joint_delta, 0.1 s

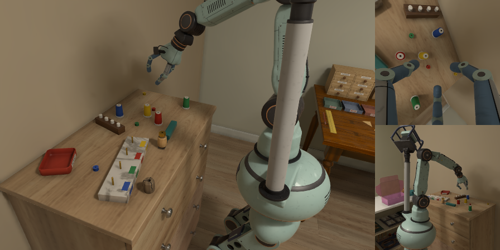R joints -1 -3 117 21 29 27, 486 51 194, 51 18 -84, 68 -69 26, 62, tips 0 -47 147, 31 18 147, -31 18 147. Torso joints 287. Base. Camera -140 821 563, 44 -73 -52, -84 -55 6

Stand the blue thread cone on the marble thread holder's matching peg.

R454572458447462497488t500512500i496498500m504498500 B500500500
